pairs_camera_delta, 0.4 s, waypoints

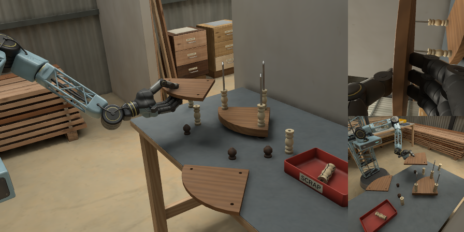R 5 -98 1461, 86 -37 34, 21 88 44, 9, tips 0 -21 175, 30 12 177, 0 12 177, -30 11 178. Base. Camera 684, -10 -91 -39

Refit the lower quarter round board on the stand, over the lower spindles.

position x=+139 y=-86 z=-46 rotation rx=-0.1 ry=-0.5 rz=-0.2 grip=-9 thumb thumb_x=+0 thumb_y=+20 thumb_z=-9 index index_x=+0 index_y=-11 index_z=-4 middle middle_x=+0 middle_y=-11 middle_z=-4 ring ring_x=+0 ring_y=-14 ring_z=-5 | base forward=+0 left=+0 turn_left=+0.0
